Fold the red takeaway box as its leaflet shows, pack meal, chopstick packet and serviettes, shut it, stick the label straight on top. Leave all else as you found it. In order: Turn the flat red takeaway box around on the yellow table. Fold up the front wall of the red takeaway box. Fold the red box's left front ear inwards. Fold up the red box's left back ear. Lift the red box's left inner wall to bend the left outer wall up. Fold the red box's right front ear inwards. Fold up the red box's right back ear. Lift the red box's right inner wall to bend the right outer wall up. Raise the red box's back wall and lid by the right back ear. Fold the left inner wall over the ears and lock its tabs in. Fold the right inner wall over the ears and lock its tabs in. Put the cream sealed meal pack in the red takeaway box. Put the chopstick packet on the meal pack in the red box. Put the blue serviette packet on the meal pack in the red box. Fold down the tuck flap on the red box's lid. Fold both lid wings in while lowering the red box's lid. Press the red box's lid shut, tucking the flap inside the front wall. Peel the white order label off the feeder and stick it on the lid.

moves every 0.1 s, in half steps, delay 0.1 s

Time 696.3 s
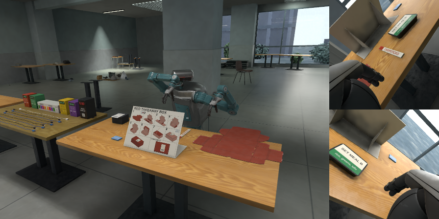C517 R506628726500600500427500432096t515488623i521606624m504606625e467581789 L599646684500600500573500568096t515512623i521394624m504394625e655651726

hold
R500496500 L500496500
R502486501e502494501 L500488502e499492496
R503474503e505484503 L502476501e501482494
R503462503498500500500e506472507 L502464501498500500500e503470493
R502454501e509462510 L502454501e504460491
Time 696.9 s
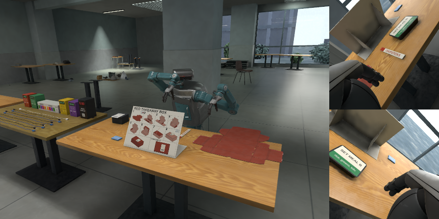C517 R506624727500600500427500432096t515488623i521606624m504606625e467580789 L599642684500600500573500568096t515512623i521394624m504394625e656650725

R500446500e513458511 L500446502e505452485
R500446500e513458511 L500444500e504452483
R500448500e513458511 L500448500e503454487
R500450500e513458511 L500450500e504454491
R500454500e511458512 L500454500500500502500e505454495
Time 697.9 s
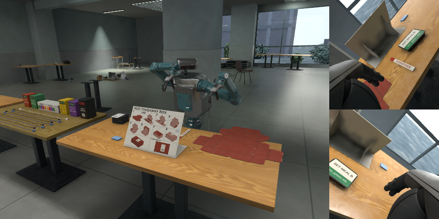C517 R507598727500600499427499432096t515488623i521606624m504606625e473558796 L600616685499600500573501568096t515512623i521394624m504394625e658626719

R500466500e508468508 L500466500e501464498
R500464498e510466506 L498464499e501464496
R500462498e510464508 L500462498e501460496
R500464500e510466508 L500464500500500498500e501462496
R500466500e508468506 L500464500e499464494
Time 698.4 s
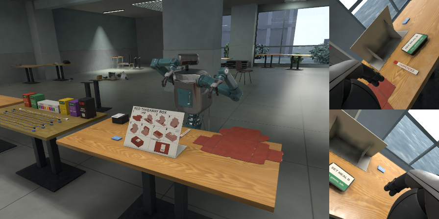C517 R506588727500600499427499432096t515488623i521606624m504606625e475549798 L599607684499600500573501568096t515512623i521394624m504394625e658616718

R498466499e508466506 L498464499e499464494
R498468499e507468504 L498468499e498466499
R498478499502500500500e505474503 L498478499e498476500
L500490498502500500500e496490499
R498500499 L500498500e495500497
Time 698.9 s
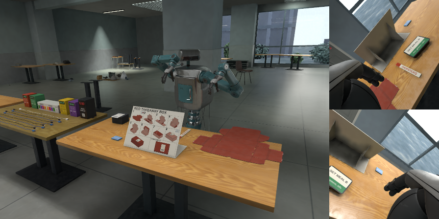C517 R506581727500600500427500432096t515488623i521606624m504606625e477541800 L599599684500600500573501568096t515512623i521394624m504394625e658607718

L500498500500500500500
R500498500
L500498500
hold
B503502501
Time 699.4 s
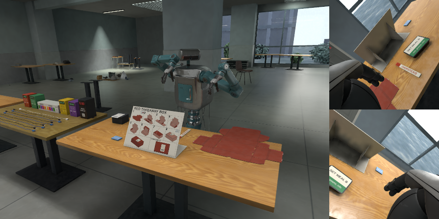C517 R506581726500600500427500432096t515488623i521606624m504606625e477540800 L599599684500600500573500568096t515512623i521394624m504394625e657607717

B509505504
B517510508
B525515513
B532520516
B539525519
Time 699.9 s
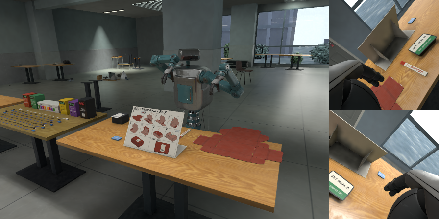C517 R506581715500600500429500430096t515488623i521606624m504606625e475540790 L600599675500600500571500570096t515512623i521394624m504394625e657607712

B544528522
B549531524
B553533526
B555535527
B556536528
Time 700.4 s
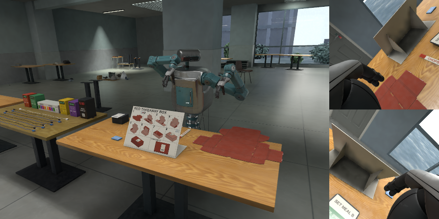C517 R508581679500600500435500424096t515488623i521606624m504606625e471540752 L606599648500600500565500576096t515512623i521394624m504394625e659607690

B557536528
B557536528
B555535527
B552533526
B548530524
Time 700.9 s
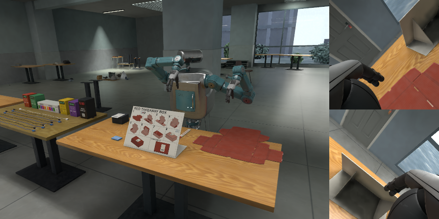C517 R515581636500600500444500417096t515488623i521606624m504606625e471540706 L615599616500600500556500583096t515512623i521394624m504394625e664607664

B543527521
B537523518
B530519515
B523515512
B516510508
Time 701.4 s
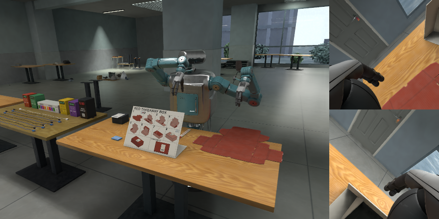C517 R523581608500600500450500413096t515488623i521606624m504606625e473540672 L624599595500600500550500587096t515512623i521394624m504394625e670607645

B508504504
hold
hold
hold
hold
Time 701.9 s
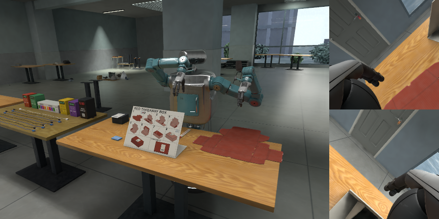C517 R524581605500600500451500413096t515488623i521606624m504606625e474540666 L625599593500600500549500587096t515512623i521394624m504394625e671607642

hold
hold
hold
hold
R495500497501506498500
R491502496503512495500
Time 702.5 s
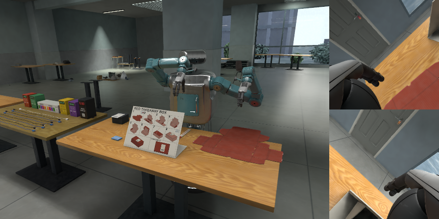C517 R524581605500600500451500413096t515488623i521606624m504606625e474540666 L625599593500600500549500587096t515512623i521394624m504394625e671607642

R482504492506520490500
R474504488507528486500
R470504487508534484500
R470504487508534484500
R470504487508534484500
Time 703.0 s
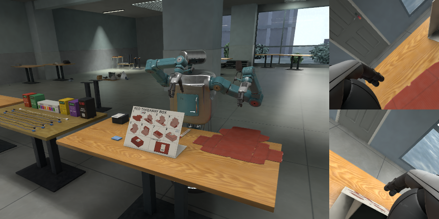C517 R518582602512599505432512427096t515488623i521606624m504606625e473542665 L625599593500600500549500587096t515512623i521394624m504394625e671607642

R470504485508536484500
R470506487508536484500
R472506486508534484500
R470506487508534484500
R470506487508534484500e502498500
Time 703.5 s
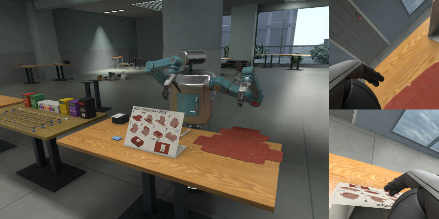C517 R511583598530595506416529453096t515488623i521606624m504606625e473545663 L625599593500600500549500587096t515512623i521394624m504394625e671607642

R470504487508536484500e503494503
R471502489508536484500
R471506489508534484500
R470506487508534484500
R470504487508534484500
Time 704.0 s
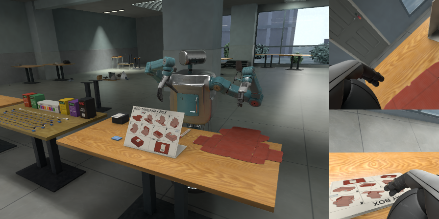C517 R504584595545589501412545485096t515488623i521606624m504606625e473546662 L625599593500600500549500587096t515512623i521394624m504394625e671607642

R472504488508534484500
R472506488508534484500
R471506489508534484500
R471506490508534484500
R475506490508532484500
